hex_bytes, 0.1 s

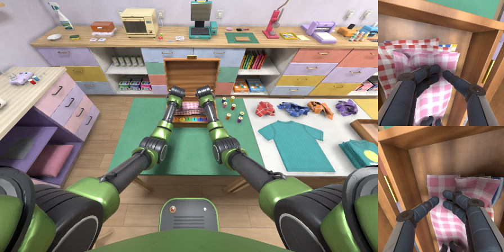R 88 699 682, 0 98 20, -4 20 -98, 6, tips 0 -12 145, 12 12 147, -12 11 147. L -68 700 681, 0 98 21, -4 -21 98, 5, tips 0 12 145, 12 -10 146, -12 -10 146. Base. Head 0 55. Camera 1533, 0 82 57, 100 0 0

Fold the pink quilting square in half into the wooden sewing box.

7FF7E1806800800800F238008008008008008008008008007FC814804800800800F4C800800800800800800800800800800800800800800
